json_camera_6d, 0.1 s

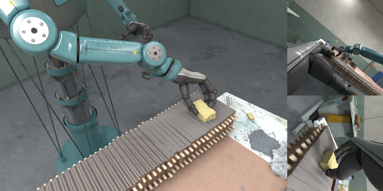R 174 34 682, 36 93 12, 88 -38 30, 31, tips 15 23 125, 21 68 126, 4 69 125. L -44 -231 923, -37 67 -65, -90 -9 42, 96, tips 15 12 123, 21 -106 124, 4 -106 125. Camera 1377, -9 -76 -64
{"right": {"position": [0.174, 0.034, 0.682], "rotation": [-0.327, -0.001, 0.945, 0.875, -0.377, 0.302], "gripper": 0.031, "thumb": [0.015, 0.023, 0.125], "index": [0.021, 0.068, 0.126], "middle": [0.004, 0.069, 0.125]}, "left": {"position": [-0.044, -0.231, 0.923], "rotation": [-0.220, -0.739, -0.637, -0.903, -0.092, 0.419], "gripper": 0.096, "thumb": [0.015, 0.012, 0.123], "index": [0.021, -0.106, 0.124], "middle": [0.004, -0.106, 0.125]}}

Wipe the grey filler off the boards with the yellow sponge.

{"right": {"position": [0.174, 0.034, 0.682], "rotation": [-0.327, -0.001, 0.945, 0.875, -0.377, 0.302], "gripper": 0.053, "thumb": [0.015, 0.007, 0.127], "index": [0.021, 0.086, 0.129], "middle": [0.004, 0.087, 0.128]}, "left": {"position": [-0.044, -0.231, 0.923], "rotation": [-0.220, -0.739, -0.637, -0.903, -0.092, 0.419], "gripper": 0.096, "thumb": [0.015, 0.012, 0.123], "index": [0.021, -0.106, 0.124], "middle": [0.004, -0.106, 0.125]}}
